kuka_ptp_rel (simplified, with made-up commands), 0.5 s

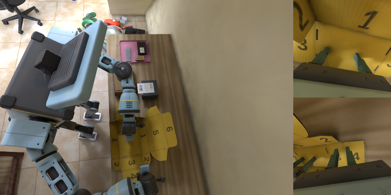R joints 106 52 -74 77 95 -92 10, 568 -354 46, -10 24 -97, 22 -94 -26, 23. L joints 119 -14 -101 68 93 -80 96, 458 -153 15, -1 0 -100, 25 -97 -1, 79. Torso joints 358. Base. Camera 467 -295 1022, 8 38 -92, 99 9 12

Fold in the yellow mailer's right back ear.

R: PTP_REL {A1 2.30, A2 -17.70, A3 1.66, A4 -35.18, A5 0.40, A6 -3.33, A7 -16.72}
R: GRIP(0.0)
L: PTP_REL {A1 -0.52, A2 -0.44, A3 -0.28, A4 -0.73, A5 -0.30, A6 0.18, A7 -0.21}
L: GRIP(79.5)
